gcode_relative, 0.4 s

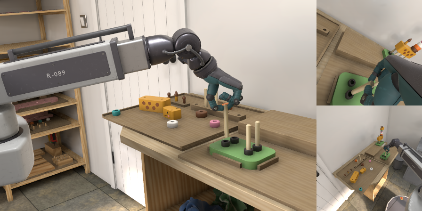R 651 -185 136, 0 0 -100, 99 -17 0, 0, tips 18 36 104, 19 58 104, 7 32 70, -8 28 64, -17 31 57. Base. Camera 102 -1016 447, 37 89 -27, 91 -40 -6

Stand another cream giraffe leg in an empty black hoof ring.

G91 G1 X-2.1 Y0.6 Z-5.8 A0.0 B0.0 C0.0 S0.3
